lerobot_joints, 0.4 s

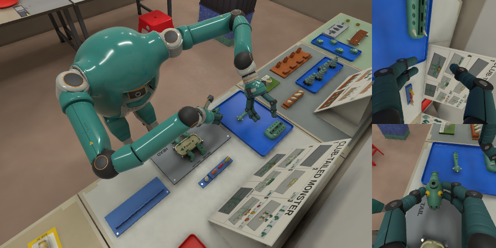R joints 101 36 -52 99 96 -61 66, 450 163 92, -14 75 -64, 98 21 3, 28, tips 0 -23 145, 12 22 146, -12 22 147. L joints 100 97 -62 122 -118 53 67, 614 289 131, 76 -12 -64, 65 10 75, 64, tips 0 41 145, 12 -40 146, -12 -40 146. Torso joints 332. Base. Camera 795 -324 777, -44 42 -79, 67 74 3
{"right_j1.pos": 101.2, "right_j2.pos": 35.6, "right_j3.pos": -52.3, "right_j4.pos": 99.3, "right_j5.pos": 95.7, "right_j6.pos": -61.3, "right_j7.pos": 65.9, "right_grip.pos": 23, "right_thumb_x.pos": 0.0, "right_thumb_y.pos": -23.4, "right_thumb_z.pos": 145.5, "right_index_x.pos": 11.5, "right_index_y.pos": 21.8, "right_index_z.pos": 146.4, "right_middle_x.pos": -11.5, "right_middle_y.pos": 22.5, "right_middle_z.pos": 146.5, "left_j1.pos": 99.9, "left_j2.pos": 97.4, "left_j3.pos": -62.0, "left_j4.pos": 121.7, "left_j5.pos": -117.8, "left_j6.pos": 52.8, "left_j7.pos": 67.3, "left_grip.pos": 51, "left_thumb_x.pos": 0.0, "left_thumb_y.pos": 40.8, "left_thumb_z.pos": 144.9, "left_index_x.pos": 11.5, "left_index_y.pos": -40.1, "left_index_z.pos": 146.2, "left_middle_x.pos": -11.5, "left_middle_y.pos": -40.0, "left_middle_z.pos": 146.1, "t1.pos": 332.2, "forward.pos": 0.0, "left.pos": 0.0, "turn_left.pos": 0.0}

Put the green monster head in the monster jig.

{"right_j1.pos": 93.2, "right_j2.pos": 51.5, "right_j3.pos": -46.2, "right_j4.pos": 110.8, "right_j5.pos": 100.9, "right_j6.pos": -61.9, "right_j7.pos": 64.4, "right_grip.pos": 11, "right_thumb_x.pos": 0.0, "right_thumb_y.pos": -13.5, "right_thumb_z.pos": 143.0, "right_index_x.pos": 11.5, "right_index_y.pos": 15.5, "right_index_z.pos": 144.9, "right_middle_x.pos": -11.5, "right_middle_y.pos": 15.4, "right_middle_z.pos": 144.4, "left_j1.pos": 100.0, "left_j2.pos": 97.4, "left_j3.pos": -62.0, "left_j4.pos": 121.7, "left_j5.pos": -117.8, "left_j6.pos": 53.0, "left_j7.pos": 67.3, "left_grip.pos": 51, "left_thumb_x.pos": 0.0, "left_thumb_y.pos": 41.0, "left_thumb_z.pos": 144.9, "left_index_x.pos": 11.5, "left_index_y.pos": -40.1, "left_index_z.pos": 146.1, "left_middle_x.pos": -11.5, "left_middle_y.pos": -40.0, "left_middle_z.pos": 146.1, "t1.pos": 331.7, "forward.pos": 0.0, "left.pos": 0.0, "turn_left.pos": 0.0}
